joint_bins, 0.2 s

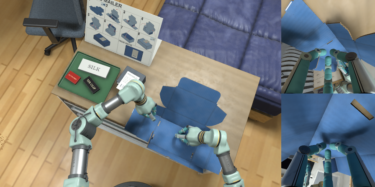R joints 61 22 -59 78 -121 92 15, 557 -14 762, -5 59 -80, -100 -4 3, 11, tips 0 -14 146, 11 7 146, -12 6 147. L joints 69 32 -55 76 128 -115 -111, 572 152 826, -7 -44 -90, 99 -15 0, 12, tips 0 14 147, 12 -7 147, -12 -7 147. Torso joints 247. Base. Camera 260 64 2052, 30 15 -94, 43 -90 0

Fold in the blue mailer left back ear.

128 128 128 128 128 128 128 62 128 128 128 128 128 128 128 128 128 122 130 137 115 103 143 121 21 128 128 128 128 128 128 128 128 128 128 128 128 128
